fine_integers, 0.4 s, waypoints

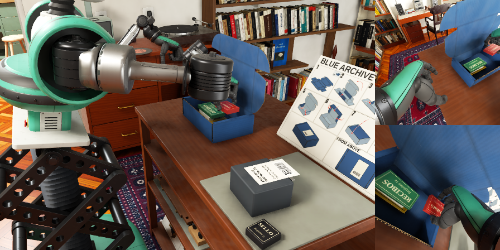R 549 -65 833, 0 -21 -98, 100 4 -1, 27, tips 13 20 124, 16 79 125, 6 45 63, -10 43 56, -22 42 51. L 501 274 891, -8 -46 -88, -99 15 1, 44, tips 15 -6 124, 15 -87 126, 6 -43 74, -10 -40 66, -21 -39 60. Base. Camera -4 -962 1298, 37 81 -46, 91 -42 -2
54885,-6508,83285,20670,21507,-2316,2657,1321,2037,12373,1605,7905,12528,636,4483,6307,-1044,4253,5589,-2199,4170,5121,50147,27383,89090,17778,-20737,4383,4390,1529,-641,12411,1530,-8720,12558,608,-4343,7436,-984,-3997,6628,-2141,-3890,5956,0,0,0

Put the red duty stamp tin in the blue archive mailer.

54870,-5627,75692,21283,20973,-2297,1186,1552,4442,11709,1742,5245,11920,636,4433,6372,-1065,4278,5553,-2115,4044,5253,50149,27347,89127,17774,-20738,4388,4328,1509,-633,12416,1519,-8777,12517,609,-4350,7435,-988,-3999,6541,-2119,-3891,5966,7,-2,0
